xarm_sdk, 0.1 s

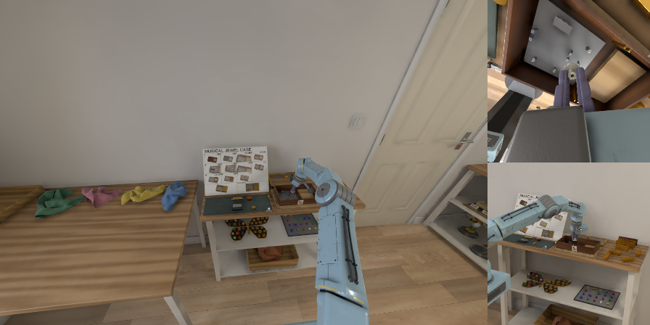R 757 -199 878, 16 14 -98, 68 -74 1, 10. Base. Camera 29 176 1534, 85 -8 -52, -10 -100 0
arm.set_servo_cartesian([757.0, -198.7, 878.4, 179.7, -12.1, 42.5])
arm.set_gripper_position(123)
base.move(0.0, 0.0, 0.0)

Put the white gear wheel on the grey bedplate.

arm.set_servo_cartesian([758.8, -211.3, 857.3, 179.5, -12.2, 45.0])
arm.set_gripper_position(71)
base.move(0.0, 0.1, 0.0)
